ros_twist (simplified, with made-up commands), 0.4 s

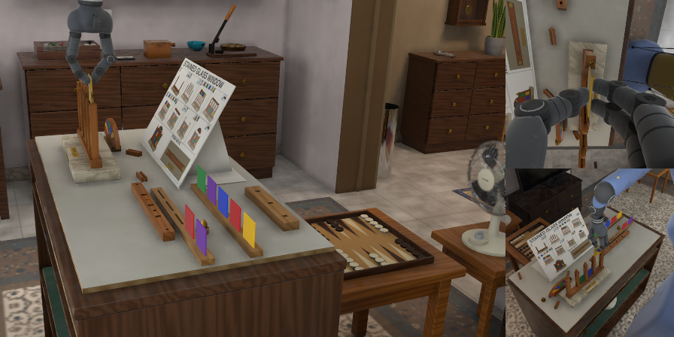R 559 -124 281, -5 0 -100, -100 -1 5, 0, tips 0 -10 176, 15 11 178, -15 10 178. Base. Camera 349 -1748 610, 36 87 -34, 93 -37 4

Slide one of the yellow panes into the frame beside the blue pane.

twist: {linear: {x: -0.001, y: -0.005, z: -0.082}, angular: {x: 0.00, y: 0.00, z: 0.00}}
gripper: {position: 0.001}
thumb: {thumb_x: 0.000, thumb_y: 0.000, thumb_z: 0.000}
index: {index_x: 0.000, index_y: 0.000, index_z: 0.000}
middle: {middle_x: 0.000, middle_y: 0.000, middle_z: 0.000}
cmd_vel: {linear: {x: 0.000, y: 0.000}, angular: {z: 0.000}}
